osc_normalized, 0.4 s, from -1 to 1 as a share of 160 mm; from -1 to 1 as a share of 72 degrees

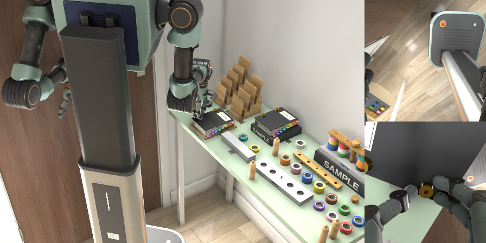R 388 -219 61, 0 0 -100, -95 31 0, 18, tips 0 -18 146, 12 17 147, -12 18 146. L 139 243 138, -1 1 -100, -2 -100 -1, 126, tips 0 75 145, 12 -74 147, -12 -74 147. Base. Camera -1226 -571 1206, 78 21 -58, 25 -97 -2

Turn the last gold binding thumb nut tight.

[0.003, 0.000, -0.002, -0.001, 0.001, 0.063, 0.72, 0.000, 0.011, 0.000, 0.000, -0.013, 0.000, 0.000, -0.009, -0.002, 0.000, 0.000, 0.000, 0.000, 0.000, 0.000, -1.00, 0.000, 0.000, 0.000, 0.000, 0.000, 0.000, 0.000, 0.000, 0.000, 0.000, 0.000, 0.000]
